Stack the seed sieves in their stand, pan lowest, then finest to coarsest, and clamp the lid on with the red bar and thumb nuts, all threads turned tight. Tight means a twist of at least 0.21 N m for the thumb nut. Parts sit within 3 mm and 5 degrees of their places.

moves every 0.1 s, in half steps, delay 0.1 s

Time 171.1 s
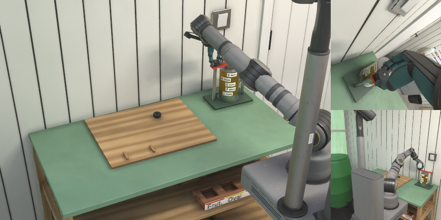C532 R547725703500600500572500569024t511520604i518557606m504557605e571695618

R500498500500498500500t503507499i500495499m500499499
R500498500500496500500t499500500i500499500m500501500
R500498500500488502500t499499500i500501500
R500498500500480502500t499499500i500501500m500502500
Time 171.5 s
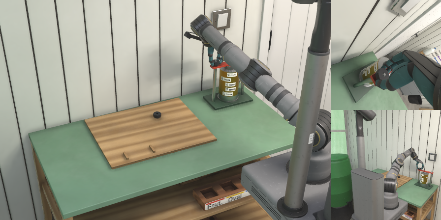C532 R547725703500600500571500570026t511519605i518558606m504558605e570694616

R500496500500456500500t500498500i500502500m500502500e482450443
R502498500500426500500t500497500i500503500m500503500
R502498498500402500500t501493500i500509499m500508500
R503500497502390500500t501495500i500507499m500506500
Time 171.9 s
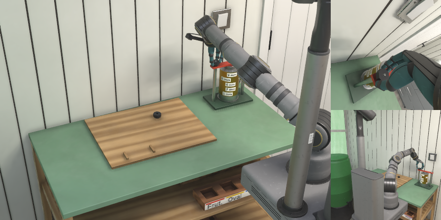C532 R546725703500600499539501592035t511515605i518563606m504562605e569682606

R502502498502386500500i500504500
R502502498500386502500
R502500500500384502500t501500500
R502496500502384502500
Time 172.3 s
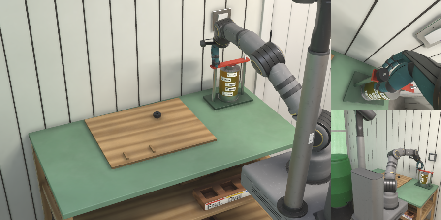C532 R547726702500600498480502598041t512512605i518567606m503566605e582670605

R502494502502384502500
R502492502502384502500
R502494502501404504500
R502496502501442504500
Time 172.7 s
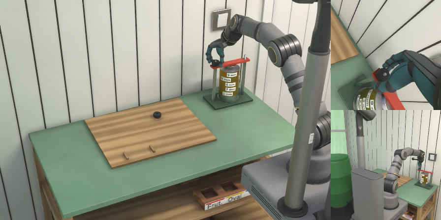C532 R546725702501600500418501557041t513512605i518567606m504566605e593672615

R502498500499476504500
hold
hold
hold
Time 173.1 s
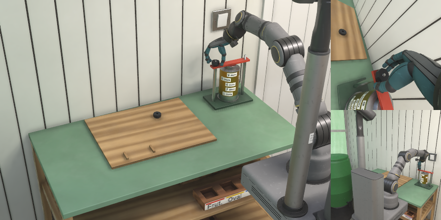C532 R546725702500600500412500548041t513512605i518567606m503566605e595674618

R502498500500504500500t500506500i500494500m500494500
R504498501500508500500t500511500i500488500m500489500
R502498500500516500500t500512500i500487500m500488500e489494485
R502500500498528500500t500511500i500490500m500488500
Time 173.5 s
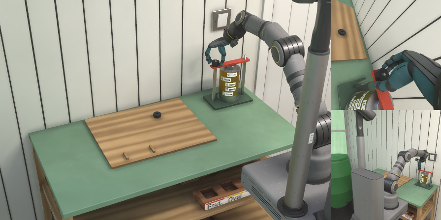C532 R547725702500600500415500552026t513520605i518559606m503558606e594673617

R502500500498562500500t500502499i499496499m500499499
R502502500498596498500t501508497i499494497m500498497
R504502499500620498500t502513496i499491497m500497497
R502502500500628498500t502514496i499489497m500495498
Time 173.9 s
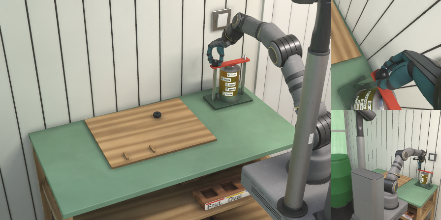C532 R547725702500600498448502586025t512521604i518558606m503558605e587670608

R504498501502630500500t502512497
R502498500502624498500
R502496500504588499500
hold
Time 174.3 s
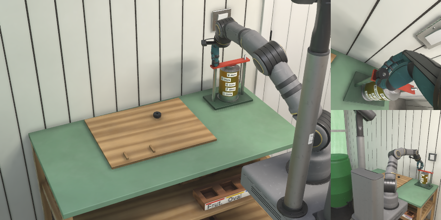C532 R547725702499600499511502599024t513521604i518558606m503557605e573676603

R502498498502514498500
hold
hold
R504498501498498500500t501509498i499492498m500496499
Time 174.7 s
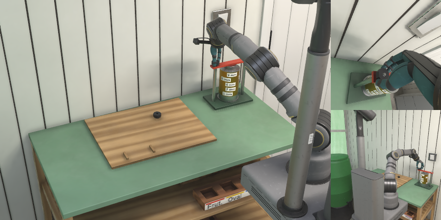C532 R546725702500600500523500597024t512521604i518557606m503558605e572678603

R504498501498494500500t500503500i500497500m500499500
R504498501500484500500t500499500i500501500m500501500
R502498498500470500500t500499500i500501500
R502500498500438502500t500499500i500502500m500502500e539464499
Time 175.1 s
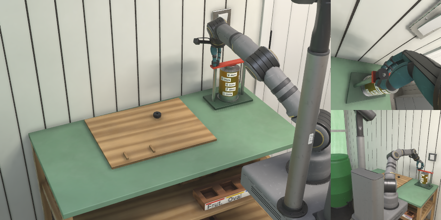C532 R547725702500600500517500599027t513519605i518559606m503558605e574676603

R502502500498406502500t500498500i500502500m500503500
R504500501500384500500t500494500i500507500m500506500
R502496500502376500500t500494500i500507499m500506500
R502494500502372502500t500496500i499504499
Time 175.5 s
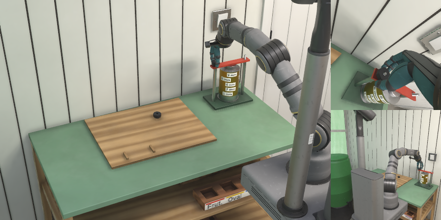C532 R547726702501600498463502593036t513515605i518564606m503563605e586670607

R500494502501372504500
R500496502501374504500
R500496502501380504500
R502498500499414504500
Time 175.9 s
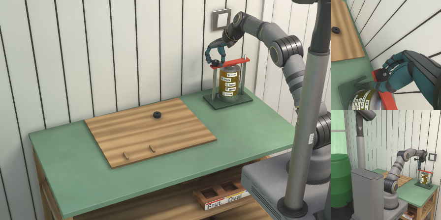C532 R546725702501600500406501534041t512513605i518566605m503566605e595678621

R504500499499454504500
R504500499498484502500
hold
hold
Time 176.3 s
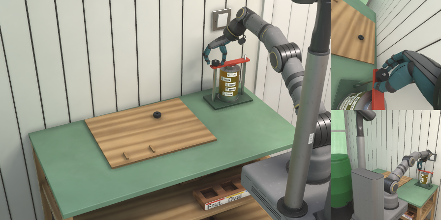C532 R547725702500600500401500514041t512513605i517566605m503566605e596684627

hold
R502498500500508500500t500504500i500498500m500497500
R502498500500518500500t500509500i500492500m500492500
R502498500500526500500t500513500i500488500m500488500
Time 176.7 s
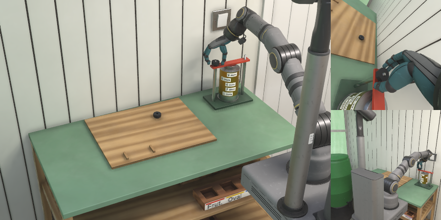C532 R547725702500600499402500518034t513516605i517563605m503563606e596683626

R502500500500532500500t500512500i500488500m500487500
R502500500500546500500t500502500i500499500m500499500
R502500500500558500500t501505498i500498499m501500498
R502500500500546500500t503511496i499495497m501498497
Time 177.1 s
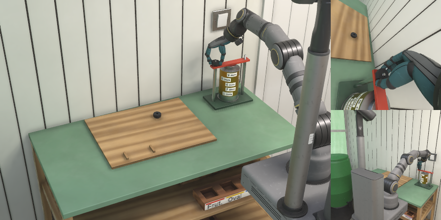C532 R547725702500600499410500543026t511520605i518559606m503558606e595676620

R500498500502526500500t503513496i499492497m501497498
hold
Rt504513497i500491498m500495499
R500496500500500500500
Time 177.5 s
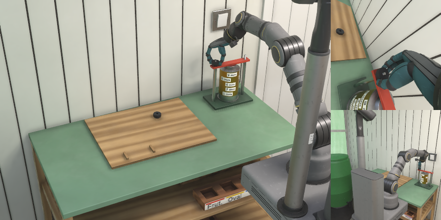C532 R547725702500600500415500553024t511522604i518558605m504558605e595673617

hold
Rt505513497m500496499
Rt505516496i499490498
R500498500500506500500t506524492i499485496m500493498
R500498500500514500500t506525491i499484495m500492497
R498498498500530500500t506526490i499483494m500492497e483484476
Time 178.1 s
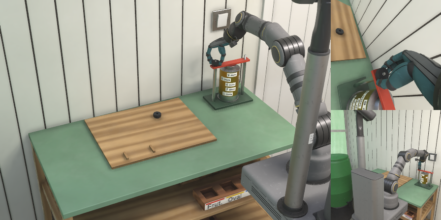C532 R547725702500600500416500554022t511522604i518558605m503556605e594673616

R498498498500544500500i498483495
R498498498500554500500t507526491
R498498500500558500500
R496498499500560500500
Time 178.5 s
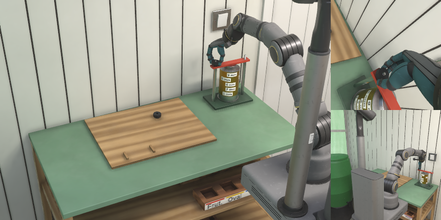C532 R547725702500600500435500576022t510522604i518557605m503556605e590670610

R496498499500560500500
R496498499500560500500
R496498501500560498500t511526490
R498498502500560498500
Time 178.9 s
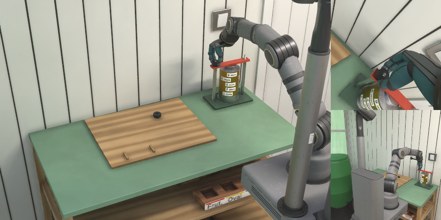C532 R546725702499600499466500594022t507522604i518556605m503556605e584670605

R498496502500558498500
R498496502502542500500t514527490
hold
Rt517527490i499485495
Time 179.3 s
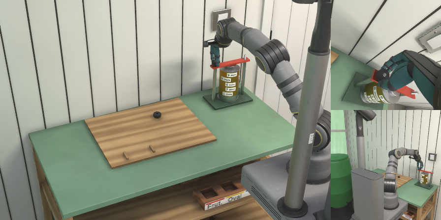C532 R546725702500600500490500600022t506522604i518556605m503557605e578672603

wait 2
Rt510514497i499492498m500496499
Rt499500500i499500500m500499500
R498494502t500499500i500501500m500501500
Rt501499500i500502500m500502500
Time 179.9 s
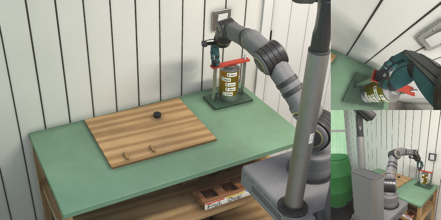C532 R546725702499600500492500600024t504520604i518557605m503557605e578672603

R500494500t502499500i500502500m500502500
R500492500t502498500i500503500m500503500
R498484500t504492500i500508500m500508500
R492472498t507489500i500510500m500509500
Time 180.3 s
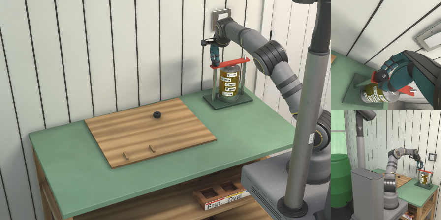C532 R546724702499600500492500600030t505517604i518560605m503560605e578672603

R476460497498498500500t506492500
R453452491500494500500t504498500
R423458485500484500500i499501500
R401472476500474500500
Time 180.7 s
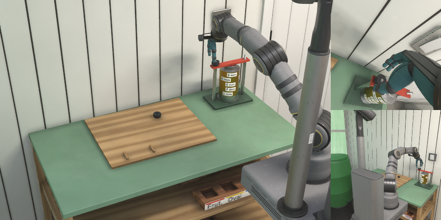C532 R540717701500600500490500600047t512509604i518568605m503568606e577674604

R389494465500464500500
R387516454500458500500
R393538445500456500500
R402554441500454500500
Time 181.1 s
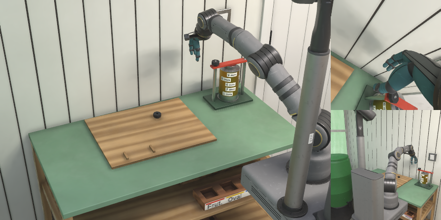C532 R519718694500600500466500594046t512510604i517569605m503569606e573677605

R409566439500454502500e479508483
R415574438500454502500
R419580439500456502500
R425584442500456500500
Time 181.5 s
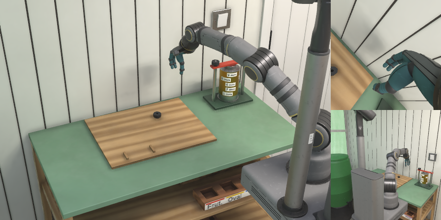C532 R505728684500600500444500583046t512510604i517568605m503569606e570679602

R430592447500458500500
R439596454500462502500
R453594465500472502500
R466586476500484502500
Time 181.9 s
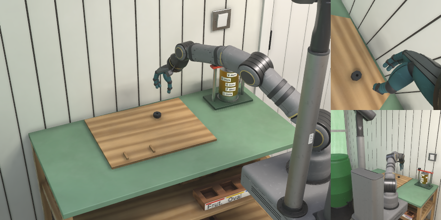C532 R491747674500600500424500565046t512510604i517568605m503569606e567684604

R482570488
R491552494
R498528498
hold
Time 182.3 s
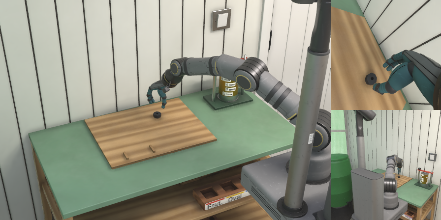C532 R489757672500600500422500563046t512510604i517568605m503569606e565688605

hold
hold
R502504502500498500500
R502512502
R502528502
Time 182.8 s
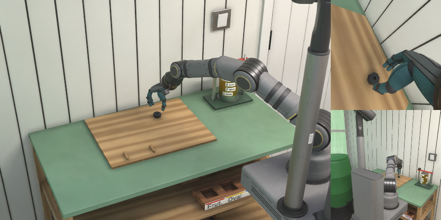C532 R489758672500600500422500563046t512510604i517568605m503569606e565689605

R502538500
R504540501
R502534500
R502522500
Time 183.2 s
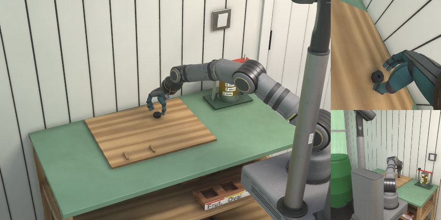C532 R489764672500600500422500562046t512510604i517568605m503569606e564691607

hold
hold
hold
Rt500503500i500497500m501497500
R502500500t500509500i500492500m501491500
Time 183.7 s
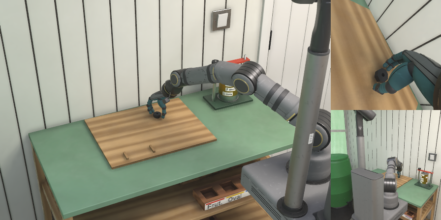C532 R489766672500600500422500563046t512510604i517568605m503569606e564692607

Rt500512500i500488500m500487500
R502502500t500511500i500487500m500487500
R502502500t500510500i500488500m500488500
Rt501502499i500497499m500499499
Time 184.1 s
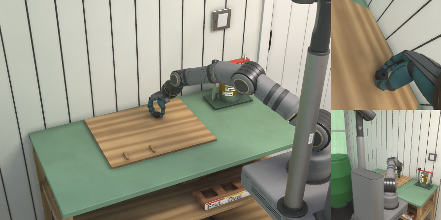C532 R489766672500600500422500563026t512519605i518558606m503556606e564692607

R504502501498500500500t501510497i500494497m500499497
Rt502518495i500491496m500497497
R502498500t502520495i499489497m500495498
R502494500i499487497m500494499
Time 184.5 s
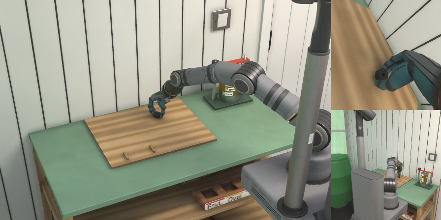C532 R489767672500600500422500563024t513520604i518557605m503556605e564692607

R502484500i499487496
R503472503m501494498
R511452507t501512497i500490497m501496498
R520434511
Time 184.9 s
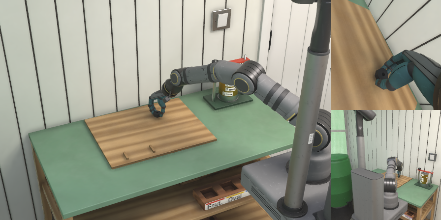C532 R489763672500600500422500563024t513520604i518557605m503556605e565690607

R537418517
R554406524t500513497m500496499
R571400532500498500500
R584402537
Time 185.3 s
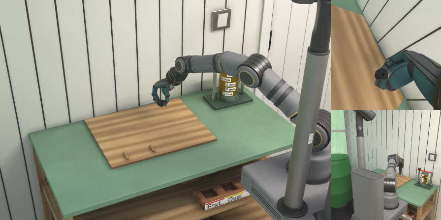C532 R496750675500600500422500563024t513520604i518557605m504556605e571681606

R589406540500496500500t501515496i499490497
R593410541t502517495i499488497m500495498
R597414544500496500500t502519494i499487496m500494498e549464503
R599418545t501516496i499489497m500495498
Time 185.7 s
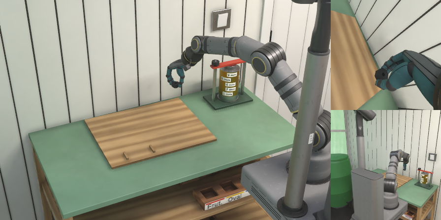C532 R513731683500600500421500561024t513520604i518557605m503556605e581672607

R599418545500496500500t501513497i499490497m501496499
R599418545t501512497
R600422547498496500500
R602430549498496498500
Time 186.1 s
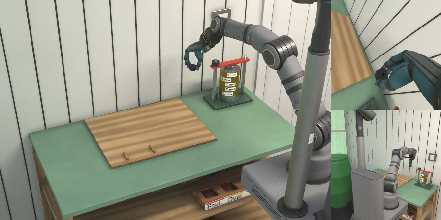C532 R528719690499600500420499559024t513520604i517557605m504556605e589669608

R607446555
R612460558500496500500
R618476561500496500500
R619486562500496500500
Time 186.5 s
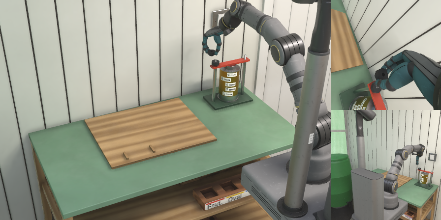C532 R547710700500600500418500557024t513520604i517557605m504556605e595670614

R619498563t501514497
R616510561500498500500t501516496i500489497m500495498
R605528554t501518495i500488497
R588540544500498500500t502519495
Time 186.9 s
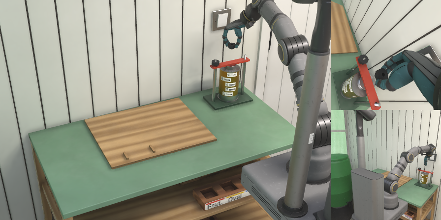C532 R569711712500600500417500556024t512520604i518557605m504555605e603676623

R560544532t501517496
R536540520t502519495i499487496
R516528510t501513497i499491498m500496499
hold
